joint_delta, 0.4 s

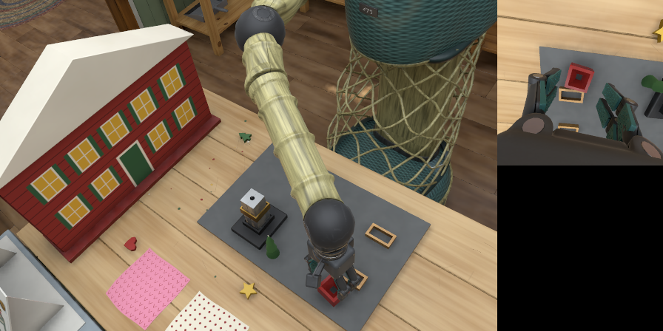R joints 93 -17 73 48 105 79 -113, 795 371 93, -2 0 -100, -6 -100 0, 74. Torso joints 650. Base. Camera 1079 630 992, -32 -54 -78, -72 67 -17

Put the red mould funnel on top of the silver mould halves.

R484494491491489482503500 B500500500
